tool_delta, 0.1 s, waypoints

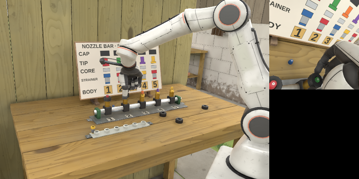R -25 376 1113, 2 100 2, 8 -2 100, 22, tips 23 36 155, 24 96 156, 9 63 96, -14 59 84, -31 56 77. Base. Camera 467, 1 29 96, 100 -5 0

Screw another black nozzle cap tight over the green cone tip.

R500501499498502445499t500500500i501500500m500499509r500498509l501500504 B500500500
